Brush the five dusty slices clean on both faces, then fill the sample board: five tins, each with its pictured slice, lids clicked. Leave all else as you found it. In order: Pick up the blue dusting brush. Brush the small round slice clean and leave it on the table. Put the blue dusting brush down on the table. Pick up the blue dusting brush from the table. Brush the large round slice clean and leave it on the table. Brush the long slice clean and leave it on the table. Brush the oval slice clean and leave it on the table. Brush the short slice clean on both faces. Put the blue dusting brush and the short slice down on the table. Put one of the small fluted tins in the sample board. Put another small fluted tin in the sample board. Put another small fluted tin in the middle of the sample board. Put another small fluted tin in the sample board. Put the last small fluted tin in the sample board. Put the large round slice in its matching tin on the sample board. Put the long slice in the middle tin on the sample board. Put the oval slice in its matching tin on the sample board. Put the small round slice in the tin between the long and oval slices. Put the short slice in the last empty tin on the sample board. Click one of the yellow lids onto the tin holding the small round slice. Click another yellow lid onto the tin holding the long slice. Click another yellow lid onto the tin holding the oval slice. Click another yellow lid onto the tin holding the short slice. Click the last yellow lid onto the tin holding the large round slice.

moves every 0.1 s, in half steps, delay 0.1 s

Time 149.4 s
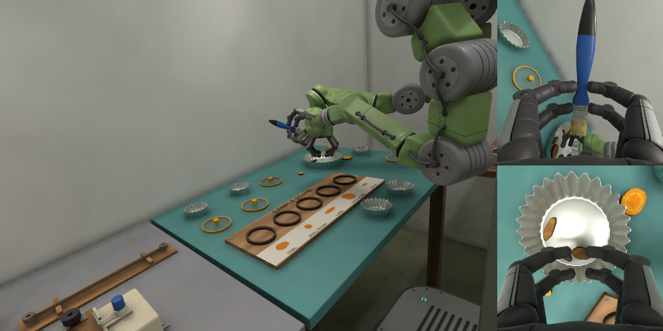C518 R567595538504599510593500464015t518482631i518514631m482514630r482486630e632541494 L531555502433528569515414549010t518515630i518489630m482482630r482519630e598558388

Rt500504500i500495500m500495500r500505500
Rt500505500i500495500m500495500r500505500
Rt500505500i500495500m500495500r500505500
Rt500505500i500495500m500495500r500505500
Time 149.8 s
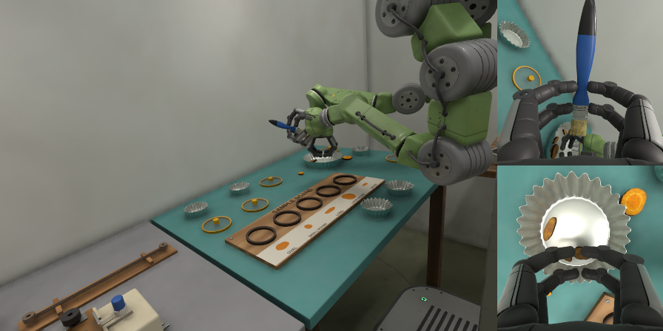C518 R567595538504599510593500464004t518488631i518508631m482508630r482491631e632541494 L531555502433528569515414549010t518515630i518489630m482482630r482519630e598558388

Rt500505500i500497500r500504500
Rt500505500
R500500504500516500500t500501499m500498499r500502499
R496500510500544500500t500502498i500495497m500495497r500505497
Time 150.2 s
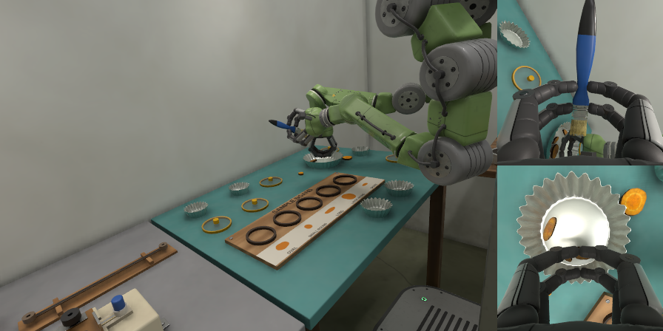C518 R567595538504599510593500463000t518493632i518506631m482507632r482493632e632541494 L531555502433528569515414549010t518515630i518489630m482482630r482519630e598558388

R492498516500564500500i500495497m500494497
R492498518500572500500r500505497
R494498520500572500500
R494498518500572500500
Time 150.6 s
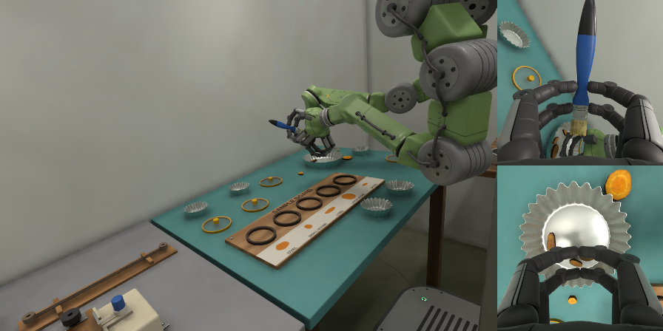C518 R566595541508599507567500426000t518492631i518505631m482506631r482494631e628540497 L531555502433528569515414549010t518515630i518489630m482482630r482519630e598558388

R494498518500572500500
R494498518500572500500m500496497
R494498520502572500500
R492498520502574502500i500497498r500504497
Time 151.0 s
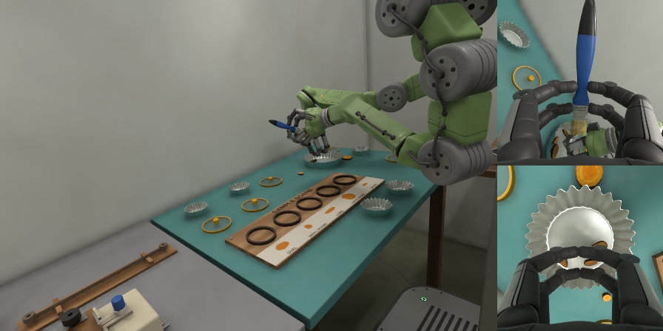C518 R564595545511599502521500402000t518492631i518505631m482506631r482494631e623539502 L531555502433528569515414549010t518515630i518489630m482482630r482519630e598558388

R492498518500574502500m500496498r500504498
R494498518500572500500m500497498
R496498518500572500500r500503498
R494500518500572500500
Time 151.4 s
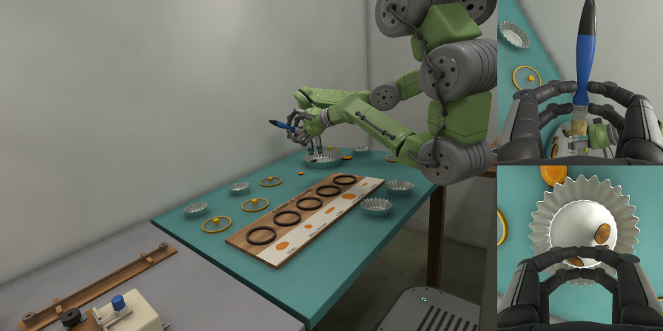C518 R562595549511599497469500405000t518492631i518505631m482506631r482494631e619538507 L531555502433528569515414549010t518515630i518489630m482482630r482519630e598558388

R494512516500560502500t500501498
R498534510502542502500
R500544504500522500500t500501499m500497498
R500534500500508500500r500503498
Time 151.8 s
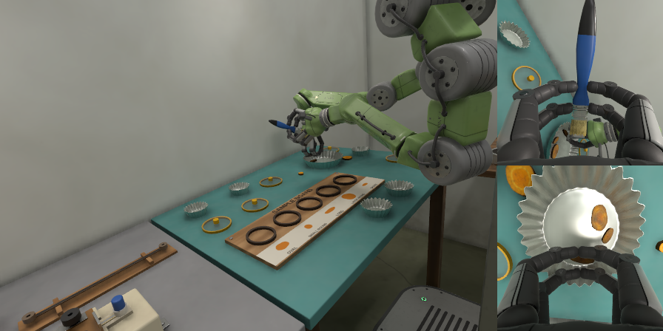C518 R561600552508599493436500424000t518492630i518504630m482506631r482494631e618539510 L531555502433528569515414549010t518515630i518489630m482482630r482519630e598558388

R500518500i500498499
hold
R512500490m500498498r500502498 Lt500495498i499510494m499508497r499490496
R530500478
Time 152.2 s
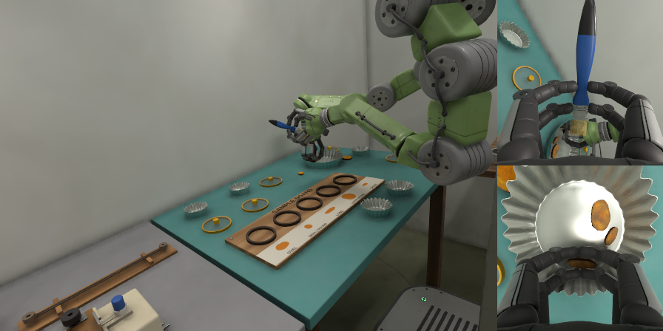C518 R561603552508599493434500425000t518491630i518504630m482506630r482494630e618539511 L531555502433528569515414549010t518515630i518489630m482482630r482519630e598558388

R544500469
R550498465m500498499
R540498472
R520500486
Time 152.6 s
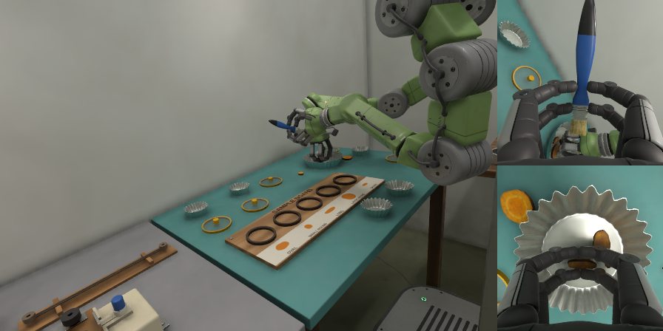C518 R569603546508599493434500425000t518491630i518504630m482506630r482493630e626545505 L531555502433528569515414549010t518515630i518489630m482482630r482519630e598558388

R504500496
hold
hold
hold
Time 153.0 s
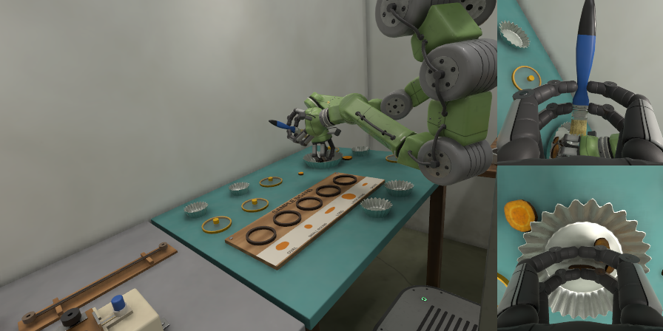C518 R570604545508599493434500425000t518491630i518504630m482506630r482494630e628547503 L531555502433528569515414549010t518515630i518489630m482482630r482519630e598558388

R502494498
R502470498t500500499i500500499m500500499r500500499
R502444500500498500500t500494500i500508500m500508501r500492501
R502442502500484502500t500489501i500515501m500515501r500486501
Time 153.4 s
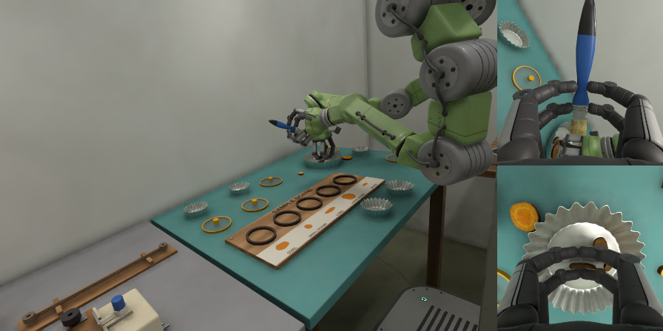C518 R571600545508599493435500424000t518491630i518505630m482507630r482493630e627546503 L531555502433528569515414549010t518515630i518489630m482482630r482519630e598558388

R502458502500466502500t500489501i500515501m500515501r500485501
R502480504500448500500t500493500m500510500r500490500
R502496506500438500500m500504500r500496500
R504504506500432502500
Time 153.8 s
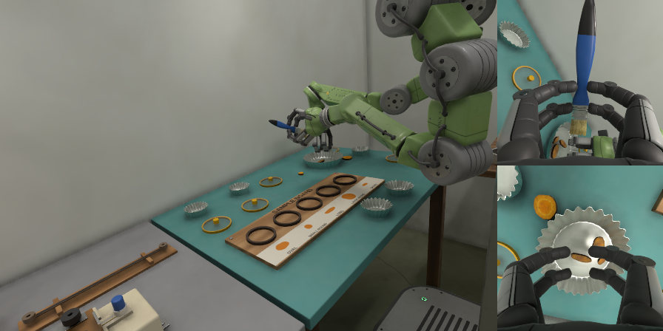C518 R571593546509600496458500409024t518479631i518520631m482522630r482478630e627542504 L531555502433528569515414549010t518515630i518489630m482482630r482519630e598558388

R504504506500432502500m500499500r500501500
R504504506500432502500t500501500
R504506506500432504500
R504506506500432504500e510494494 Le500502502
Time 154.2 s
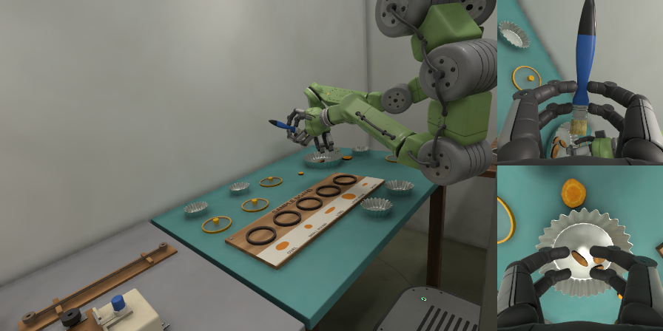C518 R571594547508600499506499400025t518479631i518521631m482521630r482479630e628541503 L531555502433528569515414549010t518515630i518489630m482482630r482519630e598558388

R504504506500432502500i500499500m500499500r500501500
R504504504500436502500
R502504504502442502500
R502502502502460502500
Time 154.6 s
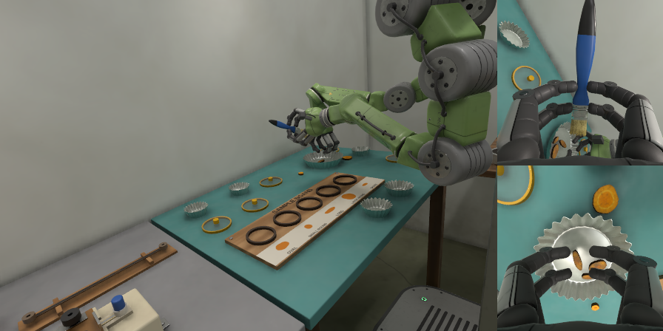C518 R572595549506600503551499414024t518480631i518520631m482520630r482480630e630541502 L531555502433528569515414549010t518515630i518489630m482482630r482519630e598559388

R502500502500480502500
hold
hold
hold
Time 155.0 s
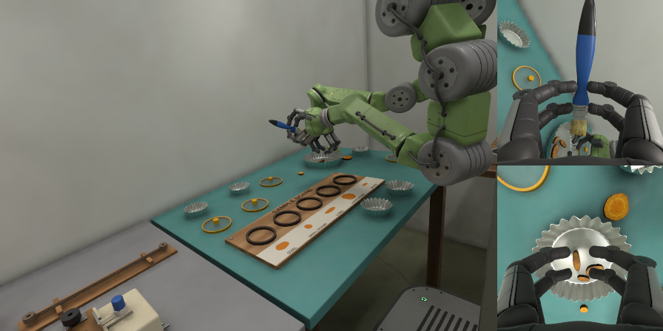C518 R572596549505600504563500422024t518480631i518520631m482520630r482480630e630541501 L531555502433528569515414549010t518515630i518489630m482482630r482519630e598559388

R496498500508496490500
R490498504516490482500
R488504504520488480500
R490512504518488482500
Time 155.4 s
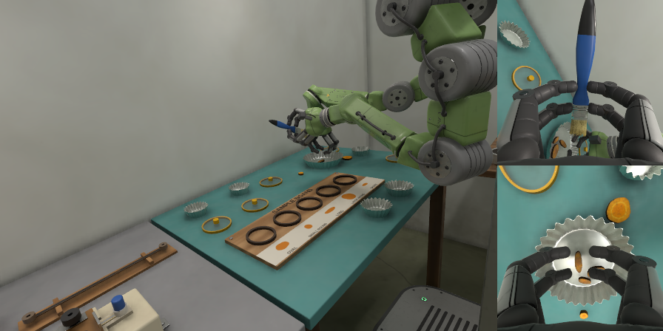C518 R570596550512599511566500425024t518480631i518520631m482520630r482480630e628540501 L531555502433528569515414549010t518515630i518489630m482482630r482519630e598559388

R496526502510492488500
R500538502504498496500
R502540498
R502526500
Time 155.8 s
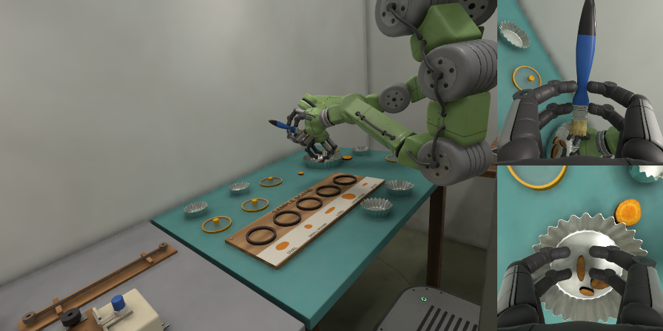C518 R570602551519597518569500428024t518480631i518520631m482520630r482480630e624540500 L531555502433528569515414549010t518515630i518489630m482482630r482519630e598559388

R502512498
hold
R502500498
hold
hold
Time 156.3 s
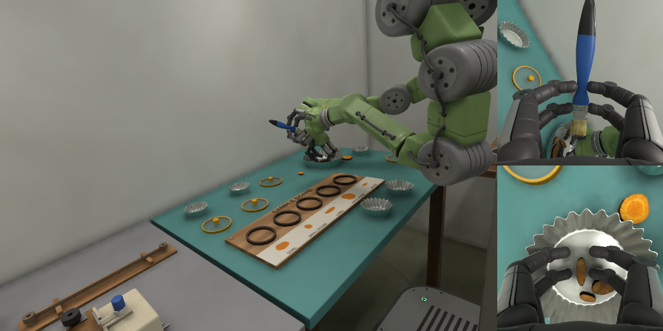C518 R569604551518597518569500428024t518480631i518520631m482520630r482480630e624541500 L531555502433528569515414549010t518515630i518489630m482482630r482519630e598559388

hold
Rm500500501
R504500500
Rr500500501
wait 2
R502502500t500505500i500495500m500495500r500505500
hold
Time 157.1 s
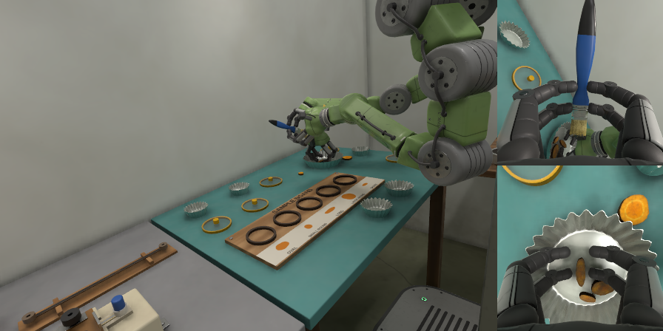C518 R570604551518597518569500428024t518480631i518520631m482519630r482480631e624541500 L531555502433528569515414549010t518515630i518489630m482482630r482519630e598559388

Ri500495500m500495500r500505500
Rt500503500i500495499m500495500r500505500
Rt500503500i500495500m500496501r500504501
R502498498t500503500i500495500m500501501r500500501
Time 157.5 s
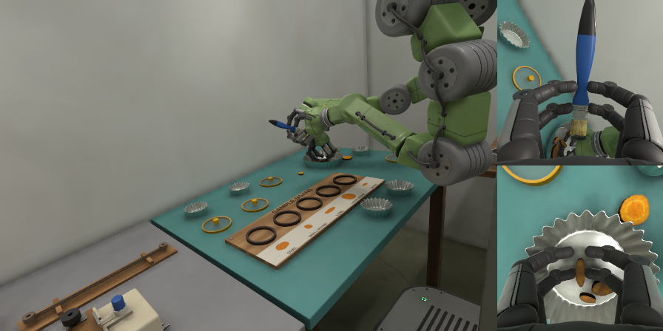C518 R570604551518597518569500428012t518486631i518514631m482514630r482486630e624541500 L531555502433528569515414549010t518515630i518489630m482482630r482519630e598559388

R502500498t500503500i500495500m500501500r500499500
Rt500504500i500495500
Rt500504500i500495500
R502498500t500504500i500496500
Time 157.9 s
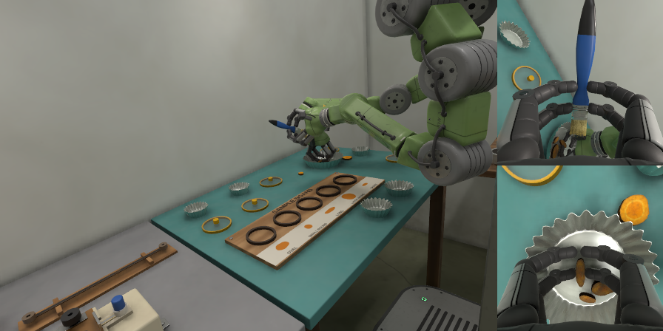C518 R570604551518597518569500428002t518490631i518508631m482514630r482485630e625541500 L531555502433528569515414549010t518515630i518489630m482482630r482519630e598559388

R502490500t500504500i500497500
R502478500t500504500
R500456498t500500499i500497498m500498499r500502499
R502436494t500500498i500496497m500497499r500503499
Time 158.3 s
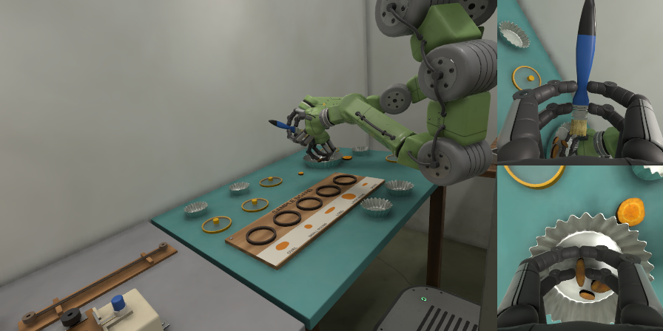C518 R570602551518597518569500428000t518493631i518506632m482515630r482485630e625541500 L531555502433528569515414549010t518515630i518489630m482482630r482519630e598559388

R506426478494498506500t500501498i500495497m500496499r500504499
R512428460488496510500
R517430444484496514500
R519434434482494518500 L508498502
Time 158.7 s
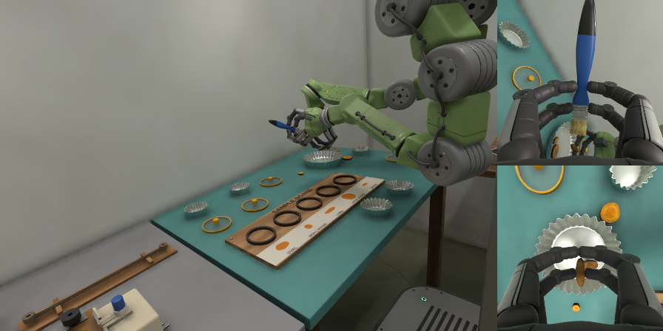C518 R571587545513598514571501429000t518492630i518505630m482513630r482486630e628537498 L531555502433528569515414549010t518515630i518489630m482482630r482519630e598559388

R519434428480494518500 L532500522502502502500
R519438432480494516500 L559502543506504504500
R511460458486496510500 L575504555508506504500
R504486484 L579502557508506504500
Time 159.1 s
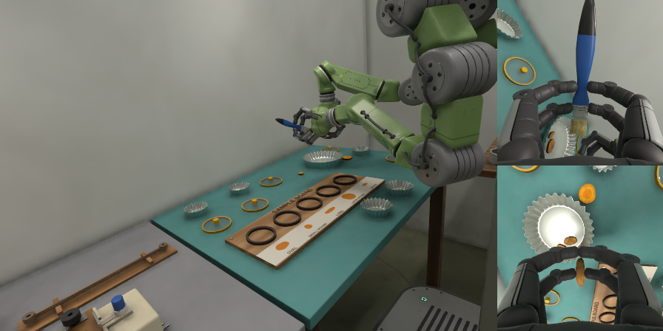C518 R574574531500600502573501432000t518492630i518505630m482513630r482486630e637535493 L539555507434524571518413546010t518515630i518489630m482482630r482519630e595559389

L577504557508508506500
L573504553508508506500
L548502533
L520500510502502500500
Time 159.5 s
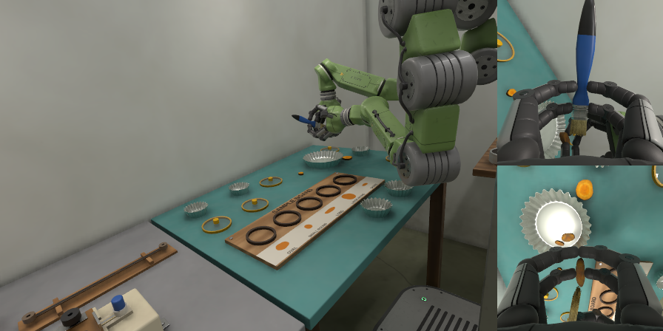C518 R574574531500600500574500432000t518492630i518505630m482513630r482486630e637534493 L554556519436518575523412541010t518515630i518489630m482482630r482519630e589562396

hold
Rt500501499 L500498496
hold
Ri500497499
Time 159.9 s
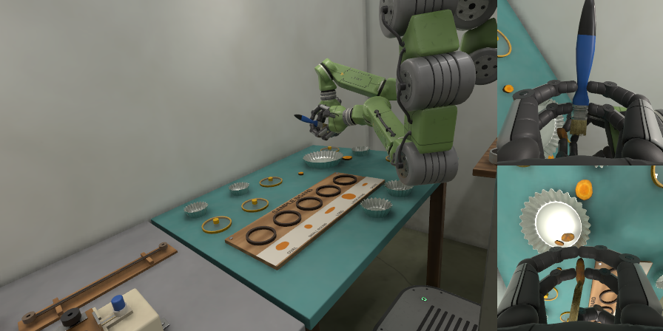C518 R574573531500600500574500432000t518492630i518505630m482513630r482486630e637534493 L555556519437518575523411540010t518515630i518489630m482482630r482519630e589562397

hold
hold
Ri500498498
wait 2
L496506492512504508500
L492516486522508514500
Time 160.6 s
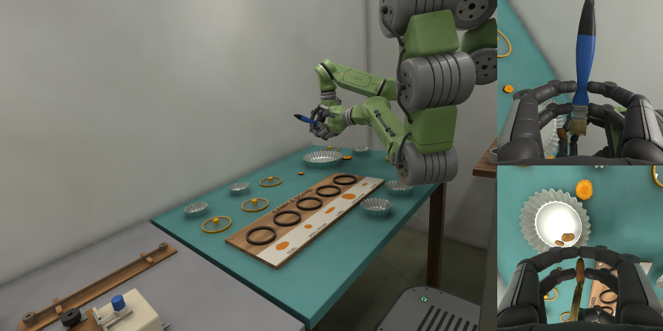C518 R574574531500600500574500432000t518492630i518505630m482513630r482486630e637534493 L555556519437517576523411539010t518515630i518489630m482482630r482519630e589562397

L500520492516508510500
L508514502506504504500
L504504500
L496500494
